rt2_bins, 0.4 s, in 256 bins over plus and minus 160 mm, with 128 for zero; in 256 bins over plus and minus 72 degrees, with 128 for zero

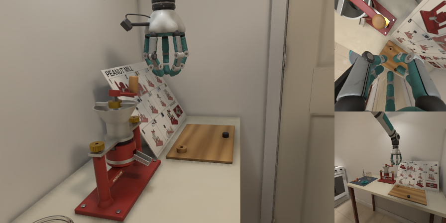R 570 -370 258, 1 -1 -100, -65 -76 0, 34, tips 0 -25 146, 24 -8 147, 15 20 146, -15 20 147, -24 -8 146. Base. Camera 624 274 320, -7 -96 -27, -99 9 -6

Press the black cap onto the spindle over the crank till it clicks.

0 70 101 90 129 128 112 199 128 128 128 128 128 128 128 128 128 128 128 128 128 128 128 128 128 128
